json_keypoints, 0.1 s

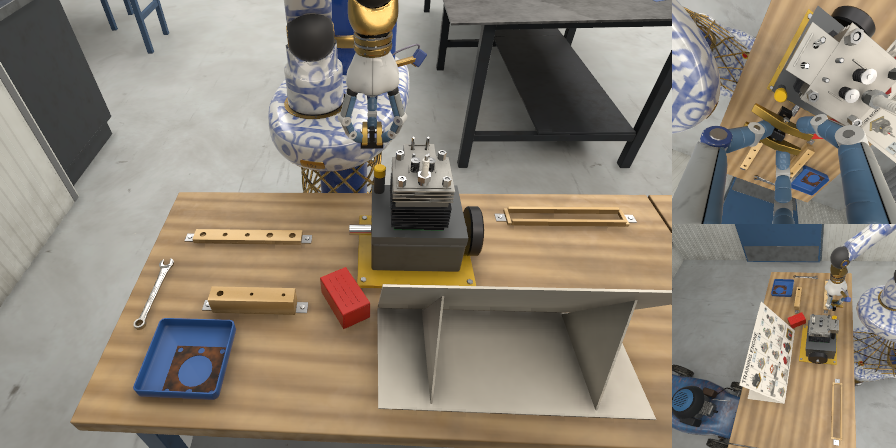R 345 203 1002, 0 1 -100, 98 21 0, 33, tips 0 -21 144, 23 11 145, -23 12 145. Base. Camera 1024 341 1450, -68 -22 -70, -26 96 -4
{"arm": {"points": [345.4, 202.6, 1122.4, 319.7, 197.8, 1002.4, 371.2, 208.9, 1002.5], "thumb": [0.0, -21.4, 144.4], "index": [22.9, 11.5, 145.5], "middle": [-23.1, 11.7, 145.4]}, "base": [0.0, 0.0, 0.000]}

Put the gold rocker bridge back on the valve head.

{"arm": {"points": [347.6, 219.7, 1138.2, 328.7, 216.6, 1018.2, 365.7, 224.6, 1018.2], "thumb": [0.0, -10.1, 139.1], "index": [1.0, 3.0, 135.4], "middle": [-1.4, 4.2, 135.4]}, "base": [-0.1, 0.0, 0.000]}
